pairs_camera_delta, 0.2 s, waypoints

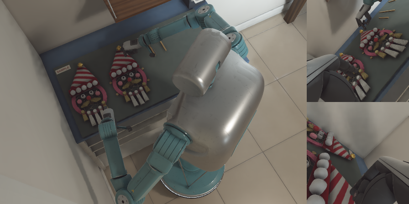R -150 -261 1726, -31 38 87, -95 -11 -29, 0, tips 21 44 80, 18 48 125, 6 43 74. L -194 96 1476, 2 39 92, 29 88 -38, 96, tips 15 12 123, 21 -106 124, 4 -106 125. Base. Camera 1553, -2 -39 -92

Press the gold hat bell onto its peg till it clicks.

R: position x=-29 y=-42 z=+15 rotation rx=+0.2 ry=+0.2 rz=+0.5 thumb thumb_x=+0 thumb_y=+0 thumb_z=+0 index index_x=-1 index_y=+1 index_z=+0 middle middle_x=+0 middle_y=+0 middle_z=+0 | L: position x=+0 y=+1 z=+0 rotation rx=+0.0 ry=+0.0 rz=+0.0 | base forward=+1 left=+0 turn_left=+0.0
